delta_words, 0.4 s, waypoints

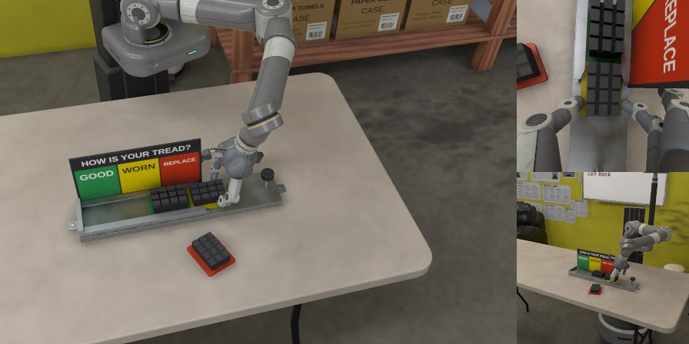R -43 1250 1098, -37 93 0, -27 -11 96, 61, tips 0 -44 176, 30 101 174, 0 40 178, -30 100 173. Base. Camera 1301, 4 73 68, 100 -5 0

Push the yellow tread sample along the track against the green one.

R right 30 up 3 away 9 tipnear 4 ccw 2 tipleft 13 open 1t500500500i500520487m500501500r500522486 B500500500
